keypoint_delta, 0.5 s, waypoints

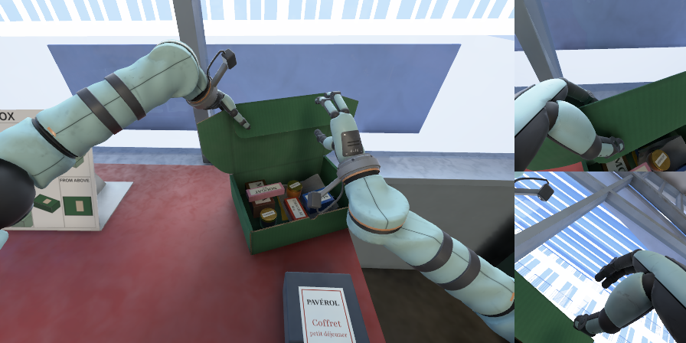R 121 193 414, -23 14 96, -3 -99 14, 50, tips 13 8 104, 18 71 106, 4 71 105. L -34 240 493, 66 75 1, 25 -21 -94, 27, tips 13 -14 105, 18 -53 105, 3 -55 106. Base. Head 2 24. Camera 1280, -1 62 79, 100 1 0

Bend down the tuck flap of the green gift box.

R500500500501504498501495500t500501500i500500500m500501500 L503486494512489452486511548t499525498i499471500m501471497 B500500500 E501500
